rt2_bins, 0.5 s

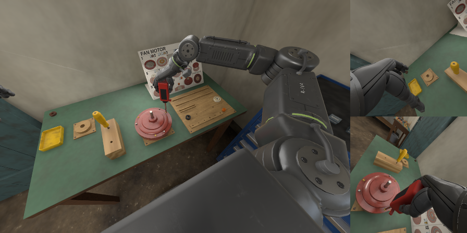R 505 -179 219, 0 0 -100, 49 87 0, 36, tips 13 17 104, 17 66 105, 3 65 105, -11 65 102, -23 62 92. L 501 270 348, 0 0 -100, -100 0 0, 81, tips 13 10 103, 18 -89 104, 3 -90 105, -11 -90 102, -24 -88 86. Base. Camera 118 -33 571, 53 -27 -80, -46 -89 0

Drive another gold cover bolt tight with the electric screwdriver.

0 128 128 128 128 128 128 189 128 128 128 128 128 128 128 128 128 128 128 128 128 128 128 128 128 128 128 128 128 0 128 128 128 128 128 128 128 128 128 128 128 128 128 128 128 128 128 128
